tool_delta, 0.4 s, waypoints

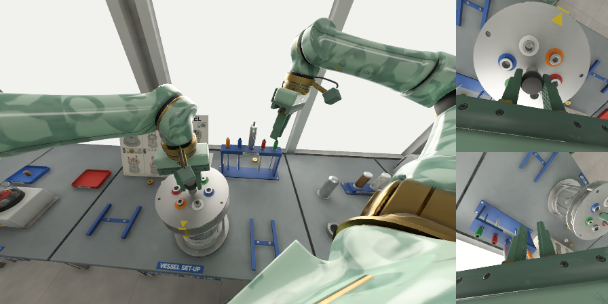R 140 250 360, -20 97 -13, -64 -23 -73, 18. L -98 335 243, 1 100 -2, -99 1 -12, 31. Base. Head -34 42. Camera 1411, 0 67 75, 100 0 0

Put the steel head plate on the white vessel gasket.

R501500500500500500500 L501499505500500500469 B500500500
